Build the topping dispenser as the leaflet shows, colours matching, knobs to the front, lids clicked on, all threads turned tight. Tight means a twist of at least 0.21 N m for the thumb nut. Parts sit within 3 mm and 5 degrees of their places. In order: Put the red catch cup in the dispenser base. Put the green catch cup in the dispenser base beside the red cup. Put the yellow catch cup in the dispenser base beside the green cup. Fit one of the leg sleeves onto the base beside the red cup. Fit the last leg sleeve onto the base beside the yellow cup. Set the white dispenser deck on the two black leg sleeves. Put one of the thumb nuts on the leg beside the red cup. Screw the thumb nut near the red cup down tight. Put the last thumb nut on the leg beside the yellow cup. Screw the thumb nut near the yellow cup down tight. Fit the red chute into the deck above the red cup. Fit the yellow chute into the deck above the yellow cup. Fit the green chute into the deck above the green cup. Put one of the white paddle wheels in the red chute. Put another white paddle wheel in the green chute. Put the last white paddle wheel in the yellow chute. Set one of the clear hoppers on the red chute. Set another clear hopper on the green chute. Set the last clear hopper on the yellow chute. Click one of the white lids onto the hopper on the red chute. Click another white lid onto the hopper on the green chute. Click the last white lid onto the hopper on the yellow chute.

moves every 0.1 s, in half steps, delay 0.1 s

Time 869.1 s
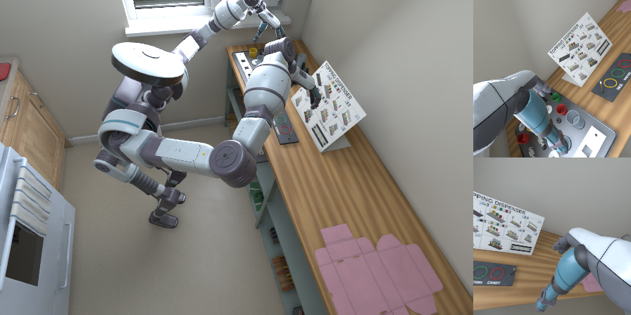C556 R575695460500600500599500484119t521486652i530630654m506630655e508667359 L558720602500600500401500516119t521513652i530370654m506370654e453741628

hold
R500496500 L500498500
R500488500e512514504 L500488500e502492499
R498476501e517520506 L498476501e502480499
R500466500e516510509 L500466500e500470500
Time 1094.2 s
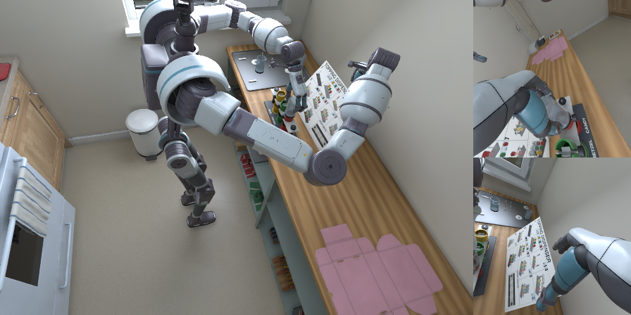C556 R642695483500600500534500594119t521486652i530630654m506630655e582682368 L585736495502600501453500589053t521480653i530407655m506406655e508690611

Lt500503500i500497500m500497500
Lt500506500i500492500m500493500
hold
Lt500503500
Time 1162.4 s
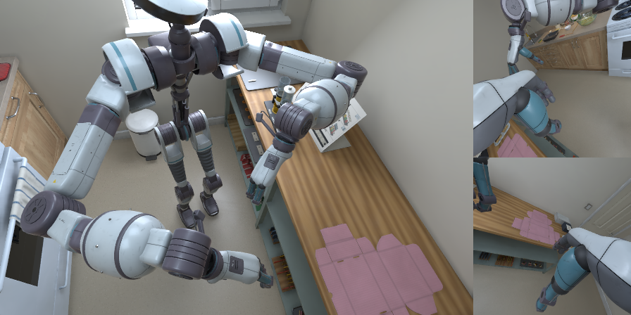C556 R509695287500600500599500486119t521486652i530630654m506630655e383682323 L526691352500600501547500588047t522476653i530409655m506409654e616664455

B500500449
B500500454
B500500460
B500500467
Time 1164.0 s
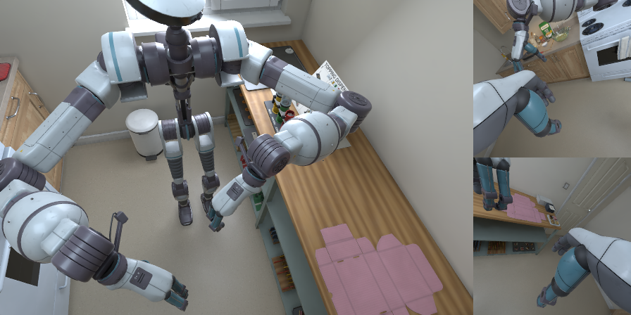C556 R462695279500600500592500461108t522494653i530622655m506623654e350682345 L505692329500600501572500570047t522476653i530409655m506409654e609666418

Rt500511500i500490500m500489500 L576504432498516501500e496504495
Rt500511500i500490500m500489500 L575504432497514499500
Rt500506500i500496500m500495500 L575504432499514498500
Rt500504500i500497500m500496500 L575506432499514498500
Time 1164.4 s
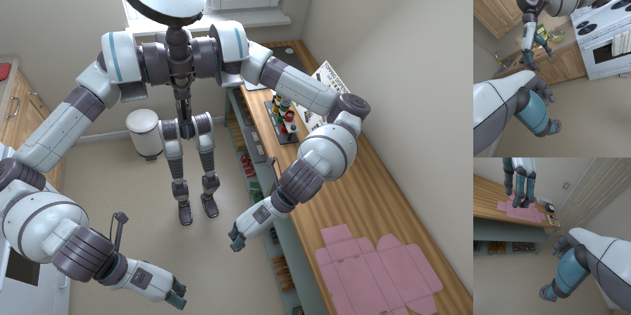C556 R462695279500600500592500461081t522507653i530609655m506609654e350681345 L521692315499600500580500561047t522476653i530409655m506409654e608668417

Rt500504500i500498500 L576506432499514498500
Rt501518499i500489499m500494499 L572504436499514498500e480496469
Rt500501500i500499500m500499500 L556502450499510498500e484492474
Ri500501500 L536500467499506498500
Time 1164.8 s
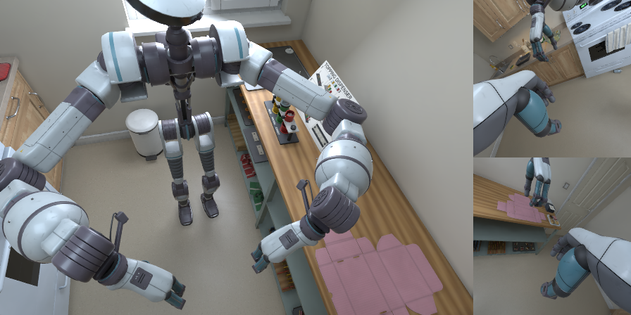C556 R462695279500600500592500461068t522515653i530603655m506604654e350682345 L537694301499600501586500551046t522476653i530409655m506409654e604669411

L518500485499504498500
hold
L501500502
hold
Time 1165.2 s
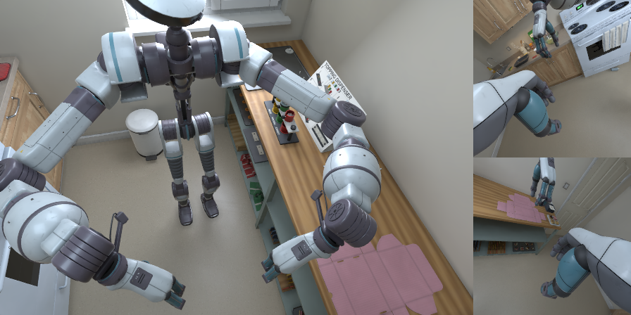C556 R462695279500600500592500461071t522512653i530604655m506604654e350682345 L542694296500600500588500548046t522476653i530409655m506409654e602668408

hold
hold
hold
R500502500
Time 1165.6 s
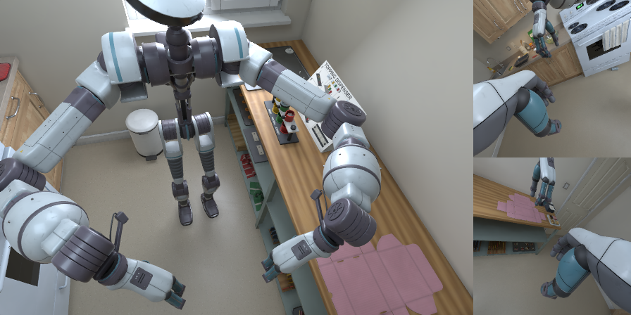C556 R462695279500600500592500461072t522512653i530604655m506604654e350682345 L542694296500600500588500548046t522476653i530409655m506409654e602668408

R503504501501500497500
R506508500500500496500
R508512499500500496500
R511514500502502493500
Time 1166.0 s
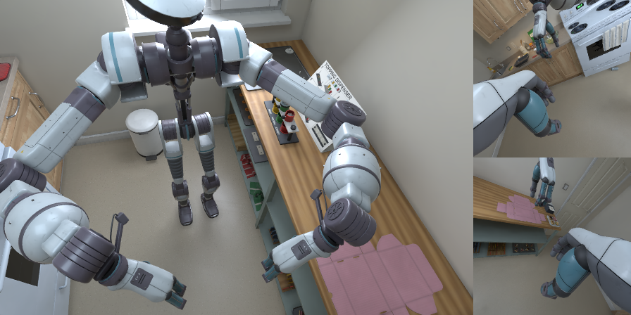C556 R463697279502600500592498461072t522512653i530604655m506604654e350683346 L542694296500600500588500548046t522476653i530409655m506409654e602668408

R511518502503502492500
R513522501503502490500
R515524501502502489500
R518526502504502488500
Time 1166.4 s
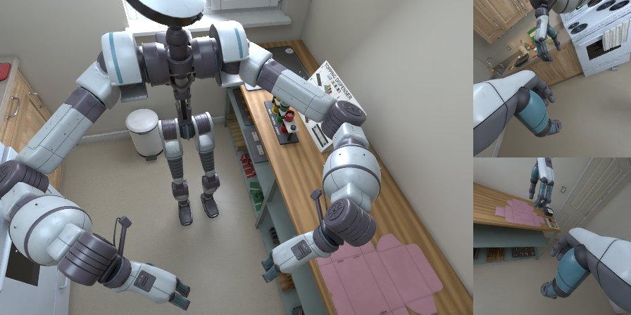C556 R466701280508600502591494460072t522512653i530604655m506604654e350686347 L542694296500600500588500548046t522476653i530409655m506409654e602668408

R518528502504502488500
R520530503505502485500
R520534503504504483500
R520536503506506483500
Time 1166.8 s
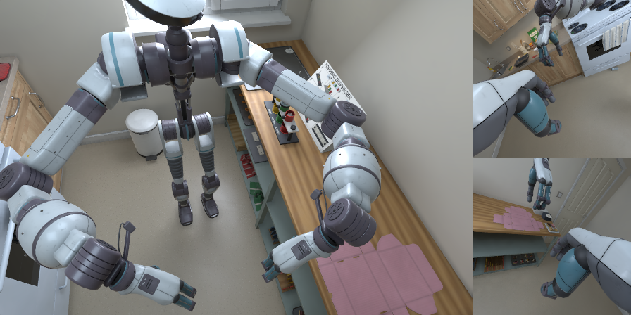C556 R471707280518598505590486458072t522512653i530604655m506604654e349692348 L542694296500600500588500548046t522476653i530409655m506409654e602668408

R519536504505506481500e499546520
R519538504505506481500
R519542504505508481500
R519544504507508478500
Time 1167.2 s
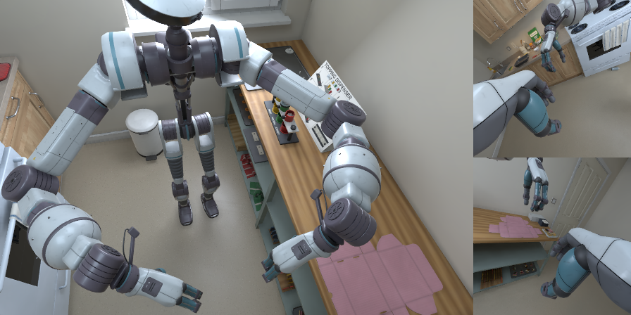C556 R475714281531595508585476453072t522512653i530604655m506604654e349700352 L542694296500600500588500548046t522476653i530409655m506409654e602668408

R517544504508508477500
R514542503508510477500
R511544502508512477500
R508546503508514476500
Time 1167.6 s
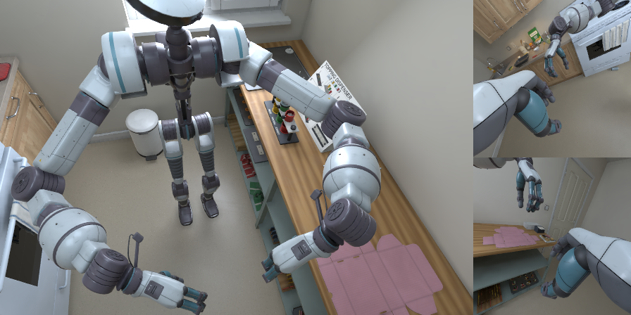C556 R479723282546588511577466446072t522512653i530604655m506604654e348710357 L542694296500600500588500548046t522476653i530409655m506409654e602668408

R503546503508516476500e493556542
R501546502508516476500
R496548501510518475500
R492548501510518475500
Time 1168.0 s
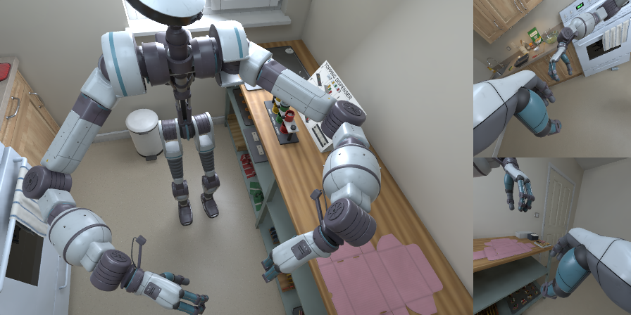C556 R481732282562578509563457435072t522512653i530604655m506604654e346721366 L542694296500600500588500548046t522476653i530409655m506409654e602668408

R486552503510520475500
R481552501508522477500
R475554503510522477500
R472554505510524477500
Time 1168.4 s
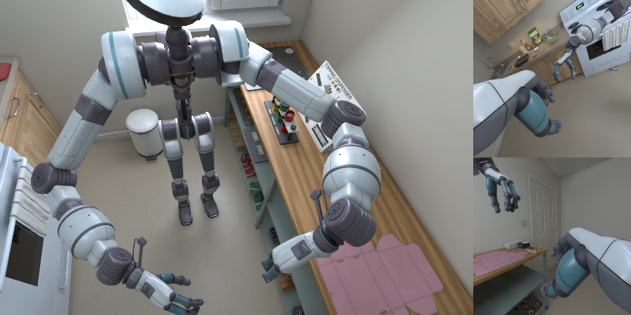C556 R478743282576565504544453424072t522512653i530604655m506604654e344731376 L542694296500600500588500548046t522476653i530409655m506409654e602668408

R468558506510524477500
R464560507508526477500
R459564510511526479500
R455564515511528479500e483532567
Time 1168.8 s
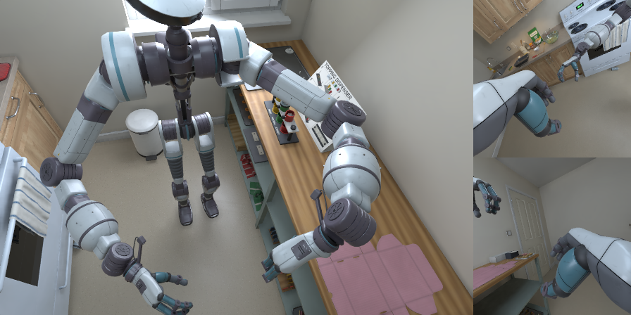C556 R471754283586551493521453414072t522512653i530604655m506604654e341740389 L542694296500600500588500548046t522476653i530409655m506409654e602668408

R452566519512528480500
R449568522512528480500
R445570524512530480500e490528573
R441574529512530482500e485522572
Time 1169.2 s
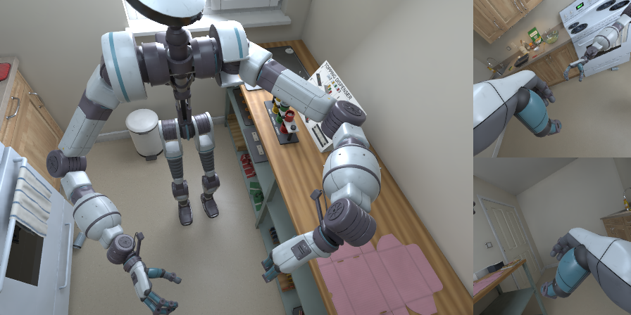C556 R460768287590539479496460408072t522512653i530604655m506604654e338747404 L542694296500600500588500548046t522476653i530409655m506409654e602668408

R435572532511530485500e485518572
R431576538512530487500e488516573
R427570539510532487500e488512573
R425570544511532489500e488510573
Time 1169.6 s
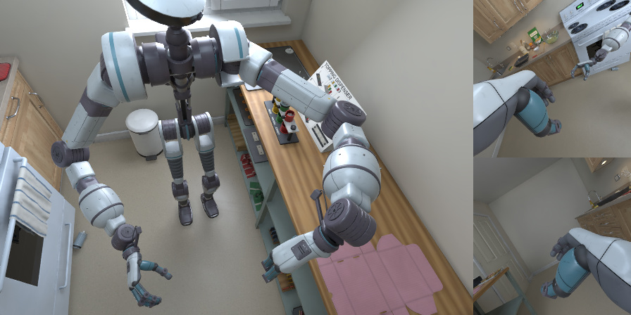C556 R445783293587532462472470409072t522512653i530604655m506604654e335751420 L542694296500600500588500548046t522476653i530409655m506409654e602668408

R423572549511532489500e490510575
R421570550510532492500e490506573
R420564553510532494500e491502570
R417562556509532495500e490498568
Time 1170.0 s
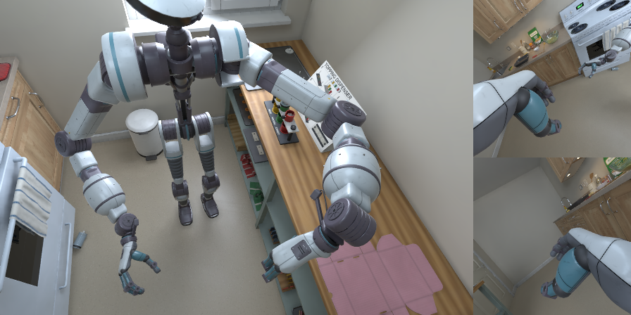C556 R428797303578530445449479416072t522512653i530604655m506604654e332752436 L542694296500600500588500548046t522476653i530409655m506409654e602668408

R418560560509530495500e491496566
R419556563509530496500e491494566
R419552563508528499500e490492564
R422548565506528500500e493492559
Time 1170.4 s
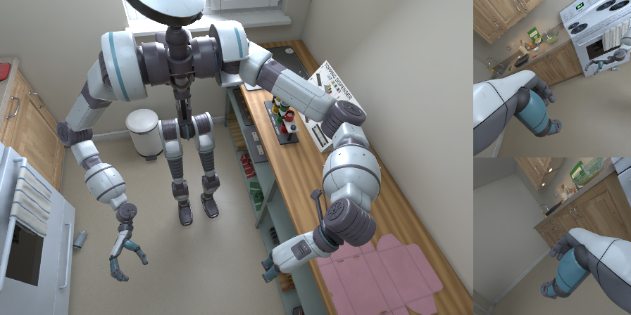C556 R409810315565532431431486429072t522512653i530604655m506604654e329751450 L542694296500600500588500548046t522476653i530409655m506409654e602668408

R424544564506526500500e494490556
R426538563507526502500e493488554
R430534564505524502500e494486550
R435532564505524502500e496488545
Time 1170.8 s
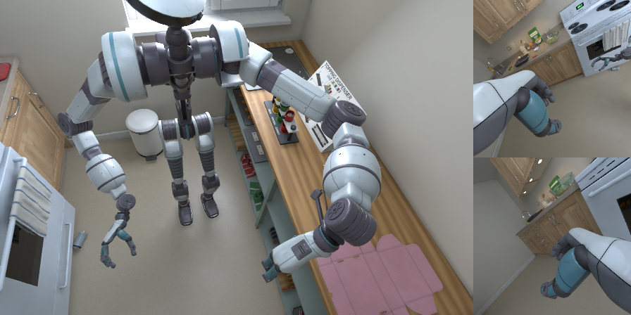C556 R392819329551536422419489442072t522512653i530604655m506604654e327749462 L542694296500600500587500548046t522476653i530409655m506409654e602668408

R439524558505522502500e497488542
R443524558505520502500e496486545
R446520555503518503500e497488537
R451516551503516503500e497488531
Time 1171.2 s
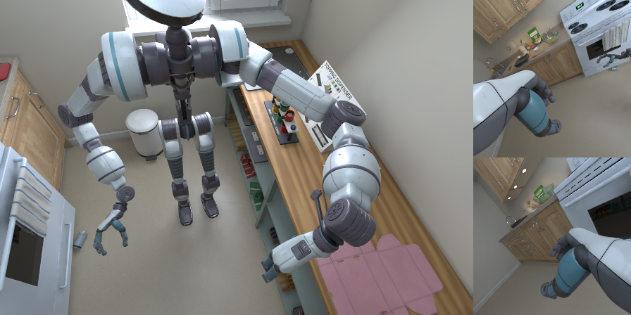C556 R378824342538539416411489455072t522512653i530604655m506604654e326745472 L542694296500600500588500548046t522476653i530409655m506409654e602668408

R456514547503514503500e496488529
R460512541503514503500e499490526
R465510537503512503500e500492522
R472504528501510504500e498492518
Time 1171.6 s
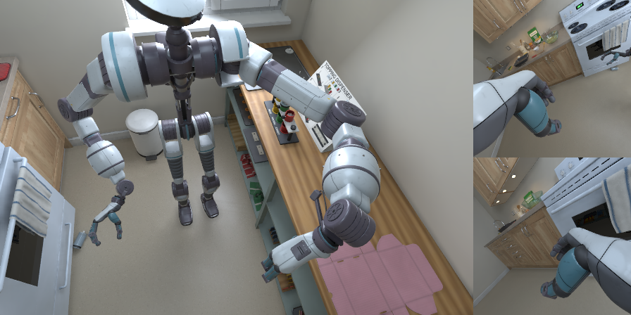C556 R368827352528542414407488464072t522512653i530604655m506604654e325742478 L542694296500600500588500548046t522476653i530409655m506409654e602669408

R477508530501508504500e499494515
R484502519501506502500
R487500511500504500500
R491504510
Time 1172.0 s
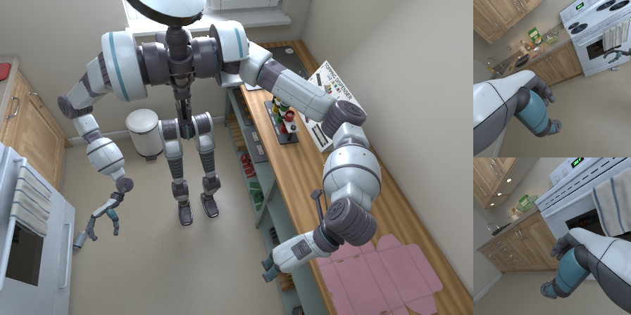C556 R363828357523543413406486469072t522512653i530604655m506604654e324740482 L542693296500600500588500548046t522476653i530409655m506409654e602668408

R498502505501502502500
hold
hold
hold
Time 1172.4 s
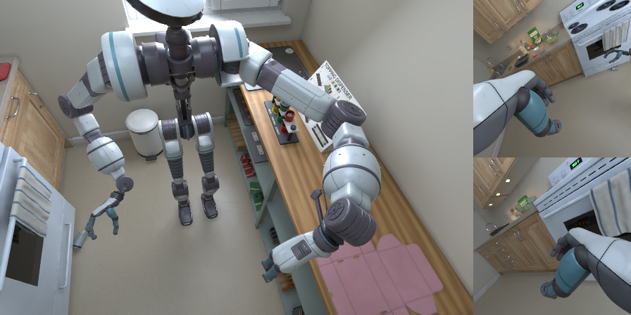C556 R362828358521544413406486470072t522512653i530604655m506604654e324740483 L542694296500600500588500548046t522476653i530409655m506409654e602668408

hold
B498498494
B495495482
B490491468
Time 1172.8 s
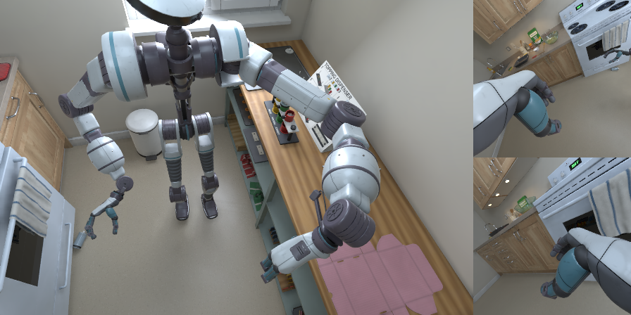C556 R361828359520544412405486471072t522512653i530604655m506604654e324740483 L540694296500600500588500547046t522476653i530409655m506409654e601668407

B486488455
B482484443
B479482434
B477481428
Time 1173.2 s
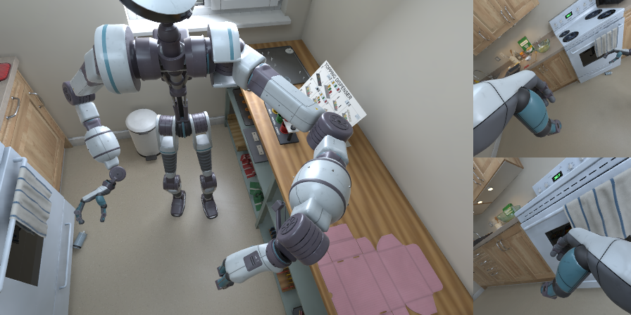C556 R339828378507544411402486485072t522512653i530604655m506604654e321740504 L507694290500600500594500534046t522476653i530409655m506409654e587668394

B476480426
B476480426
R500500500 B478481429
B480483435
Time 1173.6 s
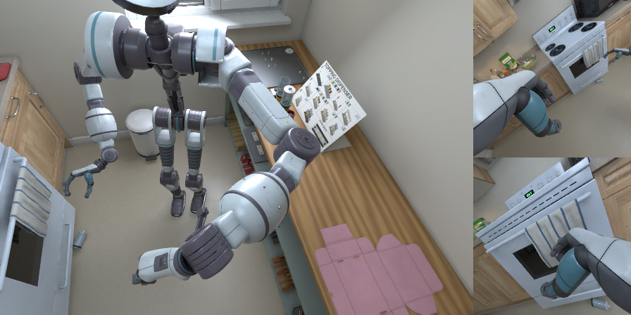C556 R312828414488544411401486506072t522512653i530604655m506604654e321740539 L457694291500600500599500513046t522476653i530409655m506409654e557668375

B483485445
B486488457
B491492470
B495496484
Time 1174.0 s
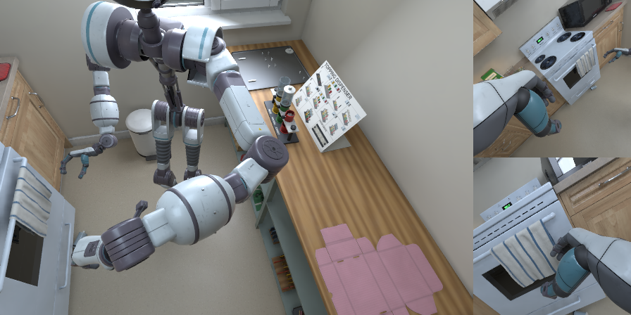C556 R297828441475544414403486521072t522512653i530604655m506604654e327740566 L422694298501600500600499498046t522475653i530409655m506409654e532668364

hold
R501500497500500500500
hold
hold
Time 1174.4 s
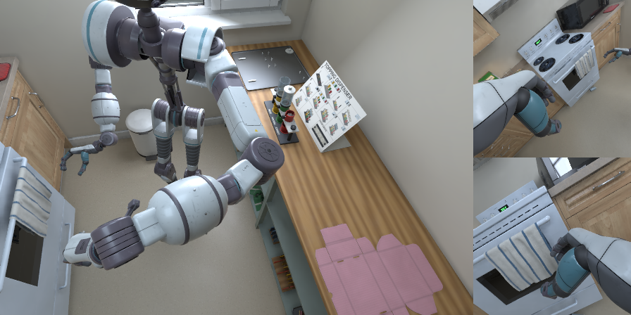C556 R297828444473544414404486523072t522512653i530604655m506604654e329740571 L419694298500600500600500496046t522475653i530409655m506409654e528668363

hold
hold
hold
hold
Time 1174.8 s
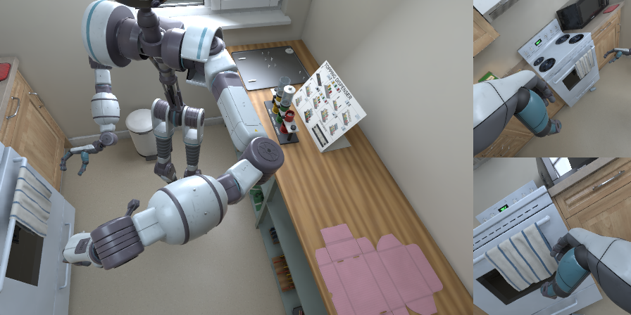C556 R296828444473544414404486523072t522512653i530604655m506604654e329740571 L419694299500600500600500496046t522475653i530409655m506409654e528668363

hold
R501502502 L500504500
R501508504e512506504 L500512500e498522494
R500518506502500499500e521512505 L500524500502500499500e496542491
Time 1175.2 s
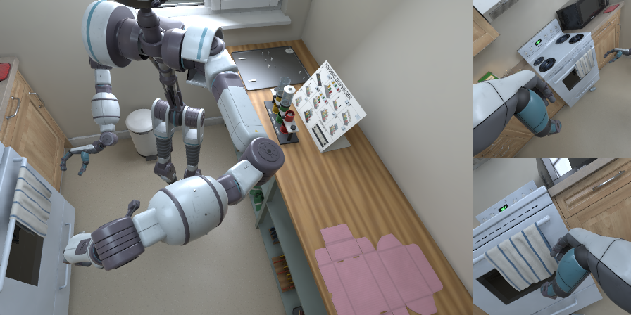C556 R296828444473544414404486523072t522512653i530604655m506604654e329740571 L419694299500600500600500496046t522475653i530409655m506409654e528668363

R501526508e523516504 L499536498e497556486
R501526502e520522501 L499530496e500556483
R503534503500500500500e521528498 L499536498502500499500e502564482
R499540503e521534498 L501544502e501572480
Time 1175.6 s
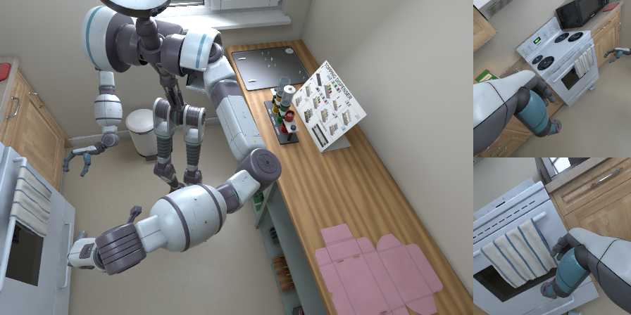C556 R297835446474545415404486523072t522512653i530604655m506604654e333744571 L419702298501600501600500496046t522475653i530409655m506409654e527679361

R497542499500500500500e520540496 L499542503e502574482
R500550500e522544496 L498548501e501578485
R500552500e521546494 L500550500e499576486
R499544498e516544496 L500540500e499566487
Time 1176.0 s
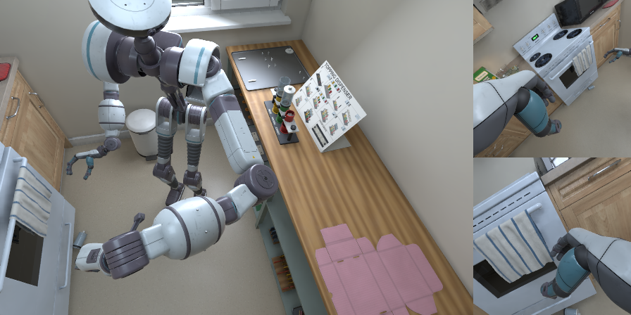C556 R297845447474546415404486522072t522512653i530604655m506604654e338752571 L419713298501600502600500496046t522475653i530409655m506409654e528695357

R499540496e511542496 L500538500e499562487
R501540497e510540498 L500538500e498560488
R500540500e512542498 L500538500e498558490
R499540498e512542498 L501538502e498556490
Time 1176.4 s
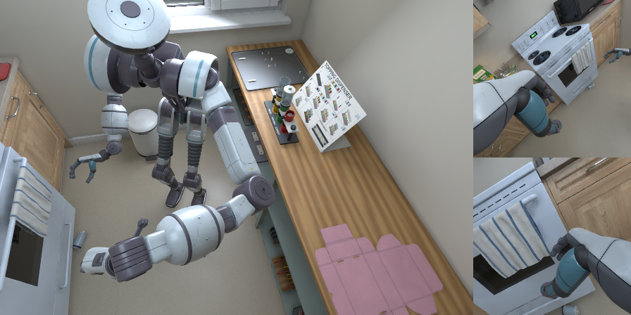C556 R297854446474545415404486522072t522512653i530604655m506604654e341761570 L419722298501600502600499496046t522475653i530409655m506409654e527709355

R499542498e512542498 L500540500e497558493
R499538498e510540498 L500538500e497554493
R499536498498500501500e508538499 L498534501e497550493
R500540500e510540498 L499538503e498552494
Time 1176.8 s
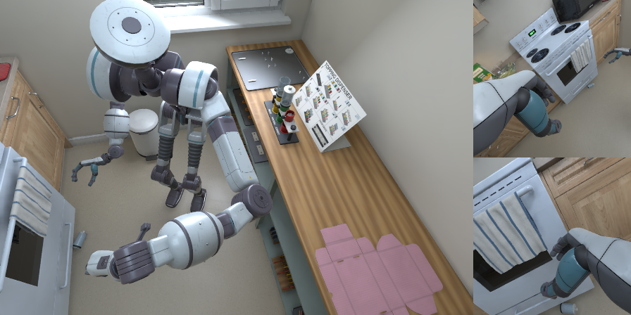C556 R297863446474545415404486523072t522512653i530604655m506604654e343770570 L419730299501600502600500496046t522475653i530409655m506409654e527721353

R500540500e510542498 L500540500498500501500e498552494
R499542498e510542498 L500542500e498554494
R499540498e510542498 L500540500e496552495
R499540498e510540498 L500538500e496550495
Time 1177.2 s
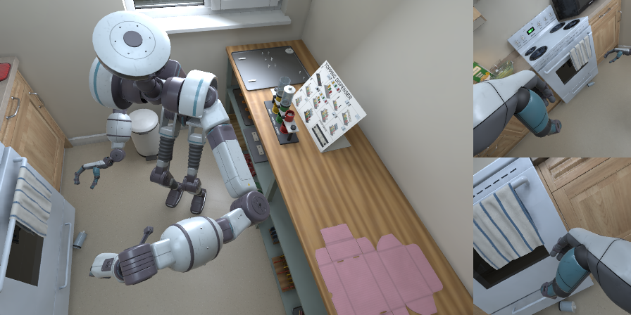C556 R297872446473545415404486523072t522512653i530604655m506604654e345779569 L419739299500600501600500496046t522475653i530409655m506409654e527733352

R499540498e510540498 L500536500e496546495
R499542498e511542496 L500542500e496548495
R500542500e509542496 L500544500e496550495
R500540500e508540499 L500542500e496550495
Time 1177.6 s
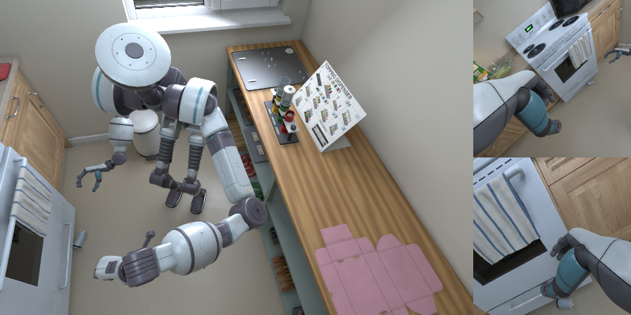C556 R297880445473545415404486523072t522512653i530604655m506604654e347787569 L419747299500600501600500496046t522475653i530409655m506409654e526743351

R500542500e509542496 L500542500e496550495
R499542498e511542496 L500540500e496548495
R499544498e510542494 L500542500e497548497
R502544499e509540495 L500542500e497546497
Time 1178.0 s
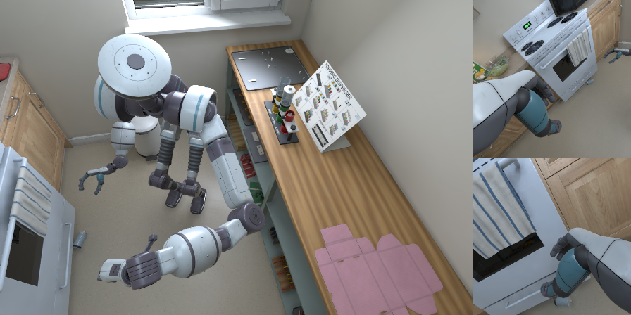C556 R296889445473545415404486523072t522512653i530604655m506604654e349796568 L419756299500600501600500496046t522475653i530409655m506409654e525754350

R501542502e509538496 L499542498e499546496
R500538500e509538496 L499538498e498546494
R499540498e509540496 L500540500e498548494
R499542498e509542495 L500542500e498550494
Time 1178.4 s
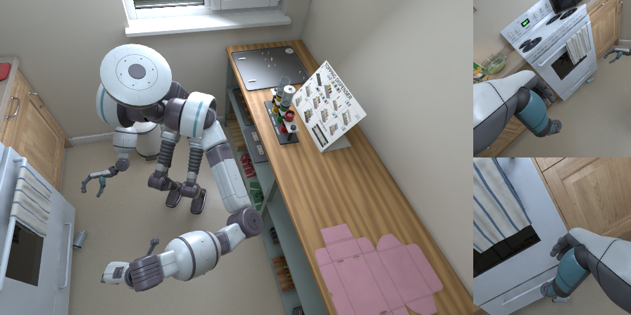C556 R297898445473545415404486523072t522512653i530604655m506604654e351804567 L419764298500600501600500496046t522475653i530409655m506409654e525764349

R500544500e509540496 L500544500e498552494
R500542500e509540496 L500542500e498550494
R500544500e511542496 L500544500e498552494
R500544500e511542496 L500544500e497554493
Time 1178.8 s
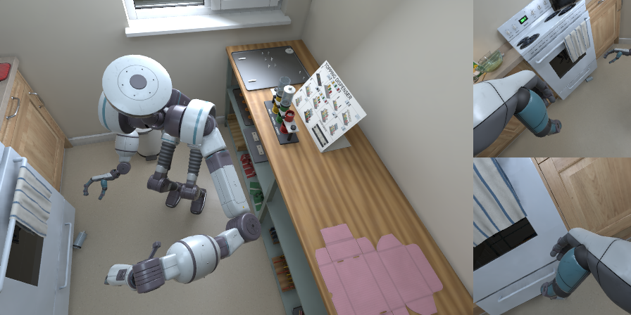C556 R297907445473545415404486523072t522512653i530604655m506604654e353813566 L419774298500600501600500496046t522475653i530409655m506409654e524775348

R500546500e512544493 L500546500e497556493
R500542500498500501500e511542496 L500542500e497552493
R500542500e513542495 L500542500e496552491
R500542500e513542495 L500542500e496554491
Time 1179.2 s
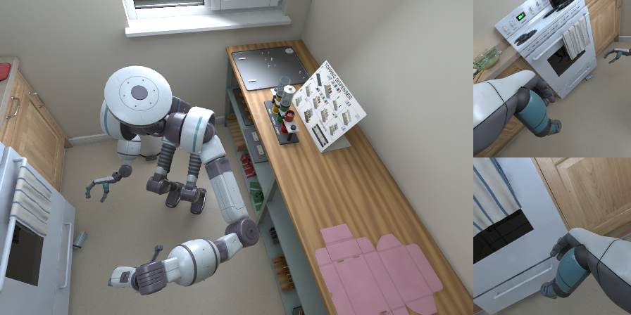C556 R297917445473544414404486523072t522512653i530604655m506604654e356822565 L419783298500600501600500496046t522475653i530409655m506409654e524786346

R499542498e515542494 L500540500e494554490
R499538498e516538496 L500534500e494550490
R499530498e514534499 L498530501e495546487
R500524500e515530501 L498524501e495540487
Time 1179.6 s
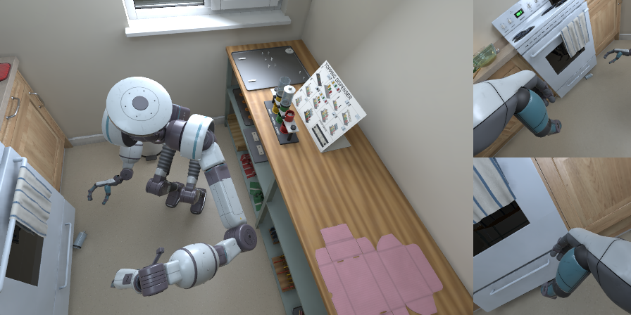C556 R296925445473544414404486523072t522512653i530604655m506604654e359831564 L419791298500600501600500497046t522475653i530409655m506409654e523797344

R500518500e517524500 L500518500e495530491
R500510500e518516497 L500508500498500501500e495518498
R499504498e514508497 L501502502e496508501
Re507504497
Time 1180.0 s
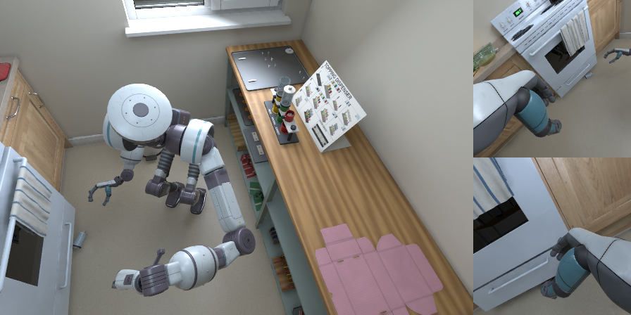C556 R296928444473544414404486523072t522512653i530604655m506604654e362836564 L419794298500600500600500497046t522475653i530409655m506409654e522804342

hold
hold
hold
hold
R501510502e514510499 L500510500e495514498
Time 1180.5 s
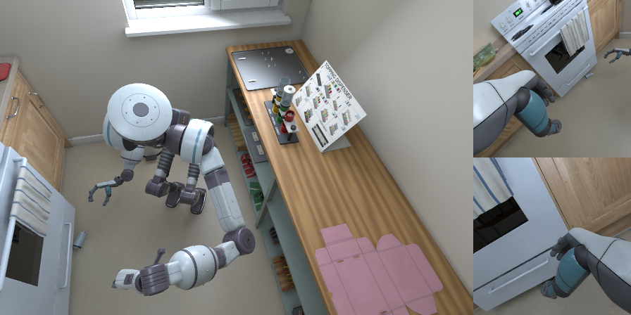C556 R296928444473544414404486523072t522512653i530604655m506604654e363836564 L419794299500600500600500496046t522475653i530409655m506409654e522804343

R501522502e530526495 L499526498e492534495
R501536502e538540492 L499544498502500499500e490552491
R501546502e534546489 L500550496e492560490
R499556503e530552484 L499556498e495564493
